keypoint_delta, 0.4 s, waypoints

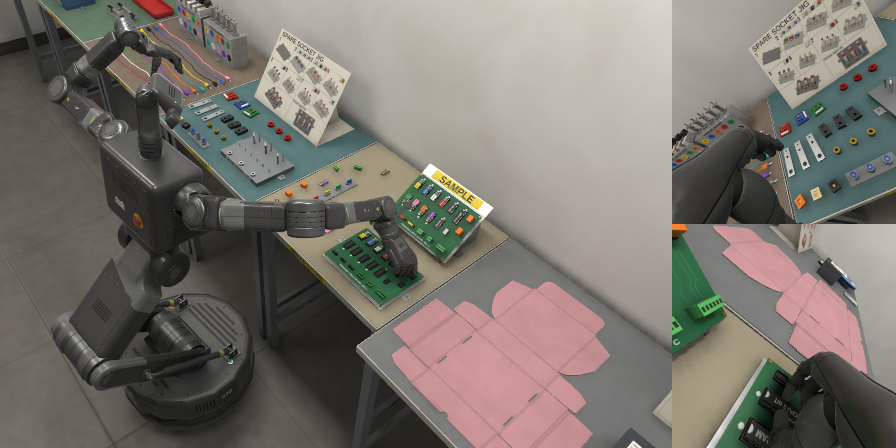R 264 1326 1138, 0 100 0, 67 0 -75, 5, tips 18 33 107, 18 59 108, 7 45 62, -10 42 56, -22 42 51. L -550 1109 1836, 0 100 0, -70 0 -71, 96, tips 15 12 123, 21 -106 124, 4 -106 125, -13 -107 122, -28 -104 102. Base. Camera 1346, 3 70 71, 100 -5 0

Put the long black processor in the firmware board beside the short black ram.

R500500500497500504503500497t500497501i500504500m500499501r500499500l500500500 L500500500 B500500500
